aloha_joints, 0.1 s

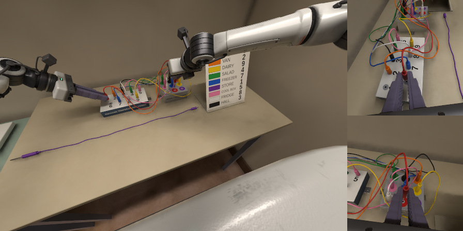R joints 117 44 -121 109 -121 55 78, 617 -206 994, 70 2 -71, 1 -100 -1, 12. L joints 83 35 -84 57 -57 64 -63, 648 137 942, 19 -68 -71, -96 -27 0, 11. Torso joints 338. Base. Camera 143 -26 1303, 61 -22 -76, -34 -94 0
[1.451, 0.617, -1.460, 0.998, -0.995, 1.114, -1.094, 0.09, 2.036, 0.767, -2.107, 1.903, -2.115, 0.959, 1.368, 0.09, 0.338, 0.000, 0.000, 0.000]

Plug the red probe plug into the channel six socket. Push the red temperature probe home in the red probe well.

[1.451, 0.617, -1.459, 0.996, -0.993, 1.116, -1.096, 0.00, 2.038, 0.764, -2.109, 1.897, -2.114, 0.955, 1.368, 0.00, 0.337, 0.000, 0.000, 0.000]
